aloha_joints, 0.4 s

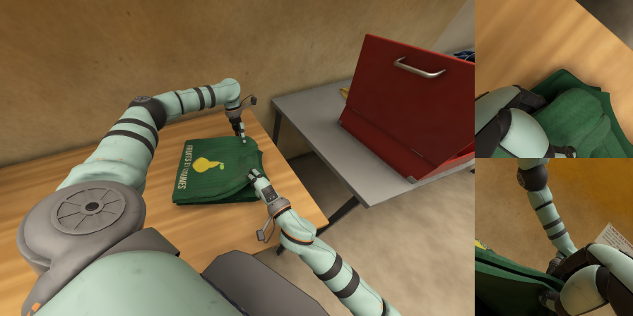R joints 32 13 -61 108 -19 -23 56, 367 186 114, 41 72 -56, 27 49 83, 3, tips 14 34 103, 18 49 105, 3 50 104. L joints 71 63 -68 68 138 -103 100, 517 305 90, -52 -64 -57, -36 -44 82, 32, tips 13 -17 104, 18 -62 106, 3 -62 105. Torso joints 236. Base. Head 33 44. Camera 131 47 556, 50 39 -77, 54 -84 -7
[1.233, 1.106, -1.190, 1.189, 2.411, -1.805, 1.740, 0.39, 0.013, -0.017, 0.104, 0.018, -0.062, 0.106, 0.003, -0.062, 0.105, 0.557, 0.224, -1.065, 1.883, -0.338, -0.395, 0.972, 0.04, 0.014, 0.034, 0.103, 0.018, 0.049, 0.105, 0.003, 0.050, 0.104, 0.236, 0.000, 0.000, 0.000, 0.575, 0.767]

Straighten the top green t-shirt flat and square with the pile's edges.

[1.250, 1.083, -1.195, 1.177, 2.413, -1.811, 1.758, 0.40, 0.013, -0.017, 0.104, 0.018, -0.062, 0.105, 0.003, -0.061, 0.105, 0.557, 0.224, -1.065, 1.883, -0.338, -0.395, 0.972, 0.00, 0.015, 0.050, 0.096, 0.017, 0.036, 0.100, 0.003, 0.046, 0.102, 0.236, 0.000, 0.000, -0.001, 0.574, 0.767]
